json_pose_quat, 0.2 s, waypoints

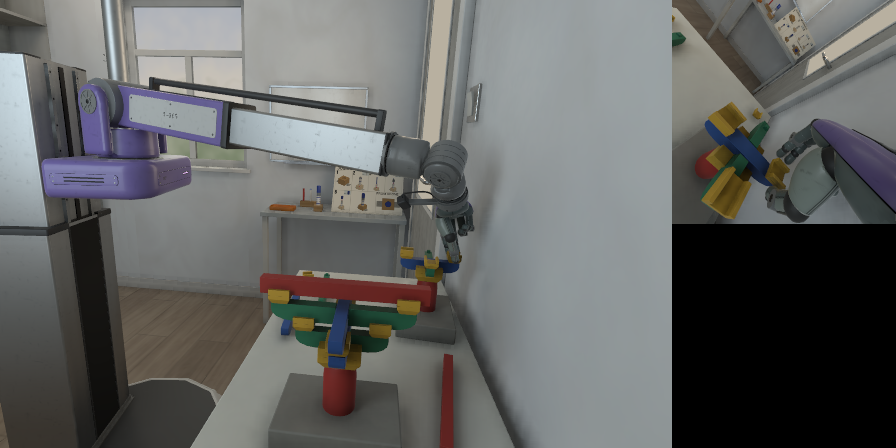R 834 -244 919, 29 -5 -96, 26 96 3, 39, tips 14 19 122, 24 74 123, 7 73 123, -8 30 69, -18 31 61. Base. Camera 539 -983 1149, 5 97 -23, 100 -5 4
{"arm": {"position": [0.834, -0.244, 0.919], "rotation": [0.148, 0.133, 0.980, -0.004], "gripper": 0.039, "thumb": [0.014, 0.019, 0.122], "index": [0.024, 0.074, 0.123], "middle": [0.007, 0.073, 0.123], "ring": [-0.008, 0.030, 0.069], "little": [-0.018, 0.031, 0.061]}, "base": [0.000, 0.000, 0.000]}

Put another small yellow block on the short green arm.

{"arm": {"position": [0.834, -0.243, 0.928], "rotation": [0.148, 0.138, 0.979, -0.005], "gripper": 0.038, "thumb": [0.015, 0.021, 0.123], "index": [0.024, 0.074, 0.122], "middle": [0.007, 0.074, 0.123], "ring": [-0.009, 0.030, 0.072], "little": [-0.018, 0.032, 0.068]}}
